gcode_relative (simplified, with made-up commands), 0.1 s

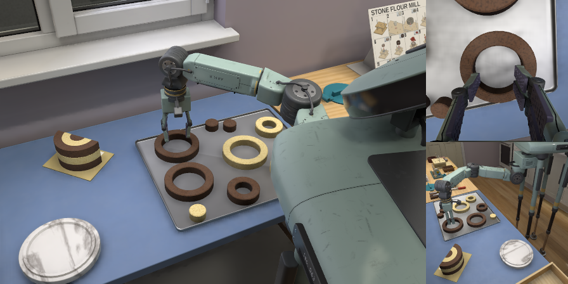R 771 288 69, 0 0 -100, 0 100 0, 54. Base. Camera -283 361 872, 77 -14 -62, -16 -99 2

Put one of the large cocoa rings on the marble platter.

G91 G1 X0.1 Y-0.1 Z-7.1
